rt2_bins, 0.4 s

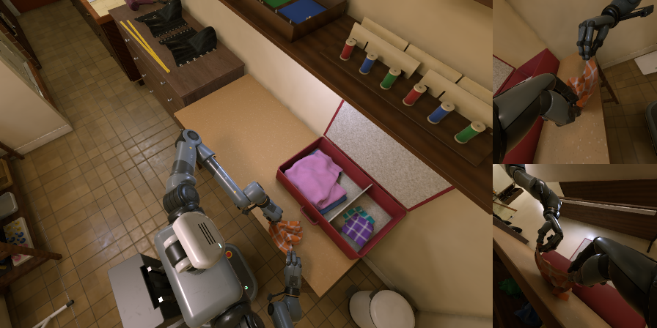R 379 -109 76, 54 64 -55, 35 42 84, 0, tips 16 40 124, 24 51 125, 6 49 125, -13 41 57. L 391 65 81, -1 -4 -100, -51 86 -3, 0, tips 18 -43 121, 24 -57 125, 6 -52 123, -14 -43 56. Base. Camera 132 -132 1218, 24 40 -88, 86 -51 0

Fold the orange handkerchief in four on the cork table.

0 128 117 152 124 132 125 255 128 128 128 128 128 128 128 128 128 128 129 127 124 117 150 124 125 135 255 128 128 128 128 128 128 128 128 128 128 128 128 128 128 128
